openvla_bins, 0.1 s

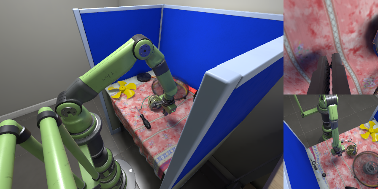R 149 128 771, 3 66 75, -48 -65 59, 7. Camera 645, 0 -76 -65

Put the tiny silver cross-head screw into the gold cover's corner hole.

122 126 128 137 125 124 16
